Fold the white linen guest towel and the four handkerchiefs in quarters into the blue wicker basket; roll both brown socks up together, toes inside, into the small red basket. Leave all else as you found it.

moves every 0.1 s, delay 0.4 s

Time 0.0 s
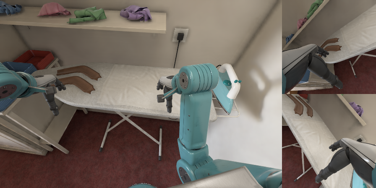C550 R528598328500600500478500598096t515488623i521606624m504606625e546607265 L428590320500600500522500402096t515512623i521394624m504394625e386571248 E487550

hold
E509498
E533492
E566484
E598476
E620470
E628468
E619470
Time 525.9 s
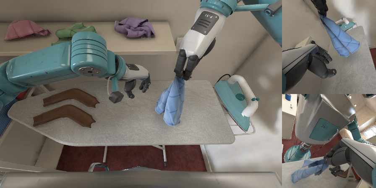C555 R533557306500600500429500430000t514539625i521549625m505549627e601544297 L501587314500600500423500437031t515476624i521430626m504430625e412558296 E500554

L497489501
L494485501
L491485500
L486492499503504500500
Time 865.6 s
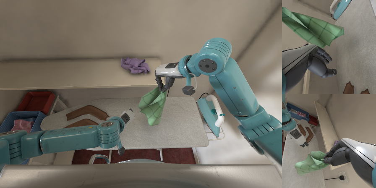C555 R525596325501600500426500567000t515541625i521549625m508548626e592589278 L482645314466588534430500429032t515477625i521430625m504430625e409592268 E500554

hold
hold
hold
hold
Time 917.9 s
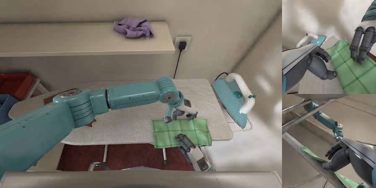C555 R545639286459550577477413544020t515526625i521561626m505560626e564595184 L551630309499600500400499494047t515484624i521422626m504422625e458577293 E500554

Rt499506499i500493498m500494499
Rt500505500
Ri500497499
Rt500506500
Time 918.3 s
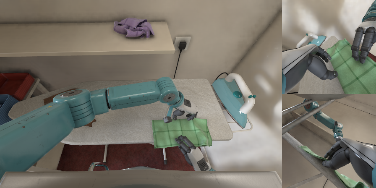C555 R545640285460550577477413544006t516532625i521554626m505553626e564595184 L551630309499600500400499494047t515484624i521422626m504422625e458577293 E500554

Rt500507499
R500500500t500505499i499499500
Rt501513496i499492497m500495498
Rt501518494i498488496m500493497
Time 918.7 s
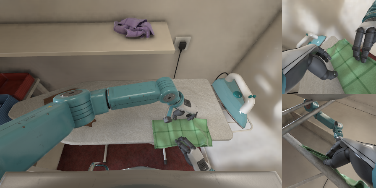C555 R545640285460550577477413544000t515535625i522550625m504549626e564595185 L551630309499600500400499494047t515484624i521422626m504422625e458577293 E500554

hold
Rt501518494
Ri499489496
Rt502519493
hold
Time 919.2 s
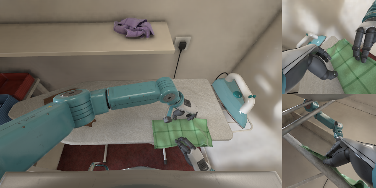C555 R545640285460550577477413544000t515537625i521550626m504548626e564595185 L551630309499600500400499494047t515484624i521422626m504422625e458577293 E500554

hold
R500500500
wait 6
Rt501520493i498489495 L500501500
Rt501521493i498488495m501494497 L501505499
L501509499e501499501
Rt501519494i497489496 L501511499e501498502
L501511500501500499500e501499501
Rt501519493i496489495 L502511500e502501498
L502511500
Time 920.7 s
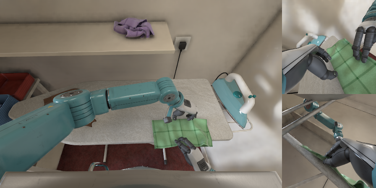C555 R545640285460550577477413544000t516537625i523550626m504547626e564595185 L551630309499600500400499494047t515484624i521422626m504422625e458577292 E500554

L502512500
Ri499488495 L501511500
L500507500
L500502500
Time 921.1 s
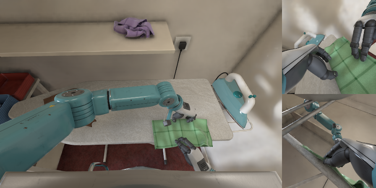C555 R545640285460550577477413544000t515537626i522550625m504547626e564595184 L552636309500600500400500494047t515484624i521422626m504422625e458577292 E500554

hold
hold
hold
L500501500
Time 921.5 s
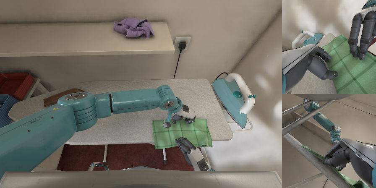C555 R545640285460550577477413544000t515537625i521550626m504547626e564595184 L552640309500600500400500494047t515484624i521422626m504422625e460579291 E500554

L500503500
L500505500
L500506500
hold
L499505500i501499500m500499500
hold
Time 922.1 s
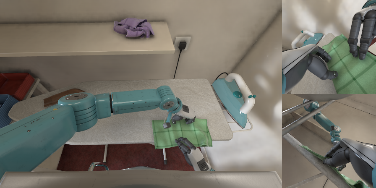C555 R545640285460550577477413544000t515537625i521550626m504547626e564595185 L552640309500600501400501494047t515484624i521422626m504423625e460579291 E500554

Lt500498500m500498500
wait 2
Li500499500
Lt500494500i500505500m500504500
Lt500495500
L499504500m500504500
Lt500499500i500505500m500504500
Li500505500m500504500
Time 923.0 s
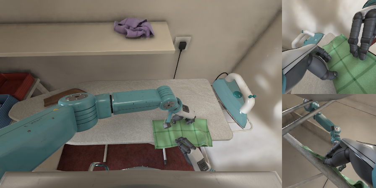C555 R545640285460550577477413544000t515537625i521550626m504547626e564595185 L552640309501600501400501494047t515485624i521423625m504422625e460579291 E500554

Li500506500m500504500
L499505500i500506500m500504501
Li500502500m500504501
Lt500499500m500505500
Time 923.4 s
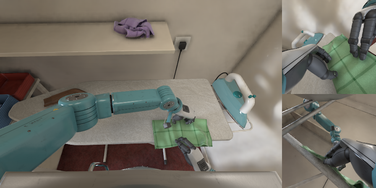C555 R545640285460550577477413544000t515537625i521550626m504547626e564595185 L552640309501600501400501494043t515484624i521426626m504427625e460579291 E500554

Lm500506500
L497506500m500506500
Lm500506500
Lm500506500
L497505500t501487498i500509498m500505498
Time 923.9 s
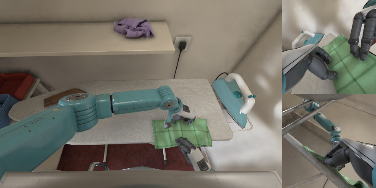C555 R545640285460550577477413544000t515537625i521550626m504547626e564595185 L553640309501600501400501494040t515485625i521427626m504433626e460579291 E500554

Lt502475495i499516496m500508496
Lt503466490i499522493m500511495
L499505500t502471491m500509496
Li500512496m501508498
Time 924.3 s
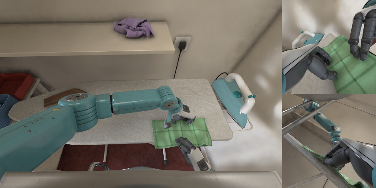C555 R545640285460550577477413544000t515537625i521550626m504547626e564595185 L553640309501600501400501494037t515485625i521428626m504437626e460579291 E500554

L500503500
Lt501486495i500511497m501508499
L500504499t501484494i499512496m500509498
L499505499i499513495
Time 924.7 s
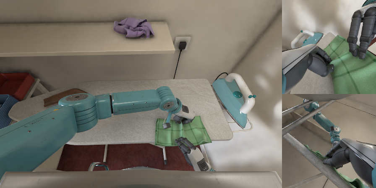C555 R545640285460550577477413544000t515537625i521550626m504547626e564595185 L552641309500600501400500494000t517461620i520445621m504446622e460579291 E500554

Lt501481493i499514495m500510497
Lt501480492
L498505500i500515494m501510496
Lt501478491i499516493m501511495
hold
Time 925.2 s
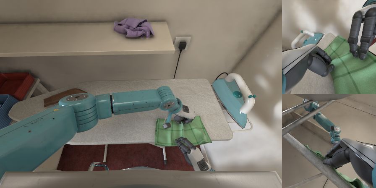C555 R545640285460550577477413544000t515537625i521550626m504547626e564595185 L553641309501600501400501494000t518461621i520446623m504449624e460579291 E500554

hold
L498505500t501477490
Li503515493
Lm499510495
Li501516493
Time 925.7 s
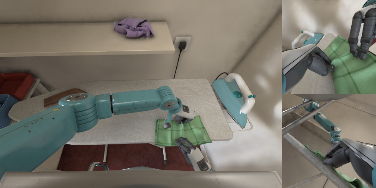C555 R545640285460550577477413544000t515537625i521550626m504547626e564595185 L553641309501600501400501494000t518462622i517448623m506451624e460579291 E500554

Lt498475489i495515493
hold
Lm497509496
Li501516492
Rt502520493
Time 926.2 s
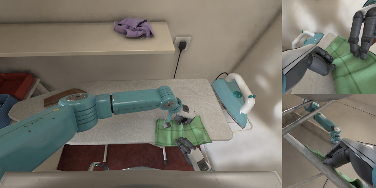C555 R545640285460550577477413544000t515537625i521550626m504547626e564595184 L553641309501600501400501494000t522463622i525448624m508451624e460579291 E500554

Lt500474489i501517492m502509496
hold
Li496517492
Li498518492m501508495
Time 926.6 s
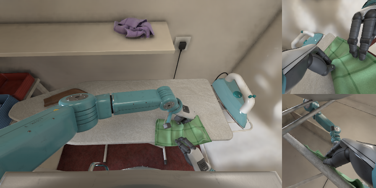C555 R545640285460550577477413544000t515537625i521550626m504547626e564595185 L553641309501600500400501494000t519463622i519448624m503454624e460579291 E500554

Lm500509495
R500499500 L499505500t498473488
R500498501499500499500 L498503500i499519491
R500496501 L498500500
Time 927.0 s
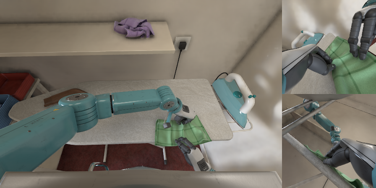C555 R545640285460550577477413544000t515537625i521550626m504547626e564595185 L553641309501600501400501494000t521462623i521447624m505455624e460579291 E500554

R500493501499500499500 L499496500
R500491500498500499500 L499492500
R500489500 L499489500500499500500
R500489500498500499500 L500488500
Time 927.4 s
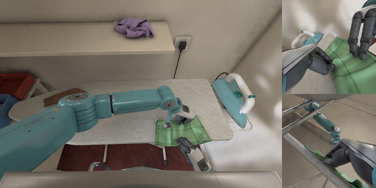C555 R545640285460550577477414545000t515537625i521550626m504547626e564594184 L552640309501600500400501494000t521462623i520447625m505455624e460579291 E500554

R500489500498500499500 L499489500499499501500
R500489501498500499500t502521492i498486494e510494494 L499489499
R500489501497499498500t502522492e512494494 L499488500
R500489501497499498500i499485494m500493496e511493494 L500488500500499500500
